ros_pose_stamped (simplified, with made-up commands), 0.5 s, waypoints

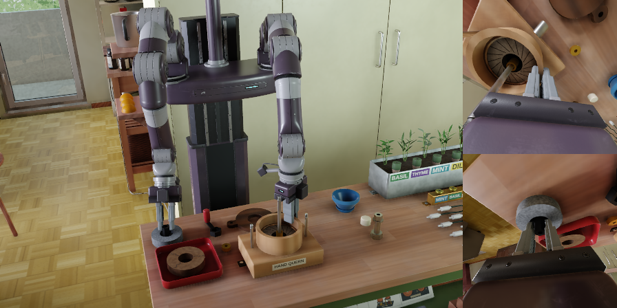R 362 -282 47, 39 -12 -91, 29 96 0, 24. L 522 64 103, -1 0 -100, -57 82 1, 9. Base. Camera 1555 -349 807, -89 21 -41, 25 97 -5
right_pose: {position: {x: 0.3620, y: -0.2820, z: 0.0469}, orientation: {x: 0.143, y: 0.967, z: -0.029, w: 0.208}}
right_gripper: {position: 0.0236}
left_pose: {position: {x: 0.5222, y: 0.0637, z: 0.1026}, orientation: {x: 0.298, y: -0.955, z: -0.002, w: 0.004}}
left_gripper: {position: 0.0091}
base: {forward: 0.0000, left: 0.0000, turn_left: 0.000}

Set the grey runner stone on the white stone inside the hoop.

right_pose: {position: {x: 0.3628, y: -0.2815, z: 0.0568}, orientation: {x: 0.143, y: 0.967, z: -0.029, w: 0.209}}
right_gripper: {position: 0.0000}
left_pose: {position: {x: 0.5213, y: 0.0635, z: 0.1019}, orientation: {x: 0.298, y: -0.955, z: -0.001, w: 0.004}}
left_gripper: {position: 0.0281}
base: {forward: -0.0001, left: -0.0001, turn_left: 0.000}
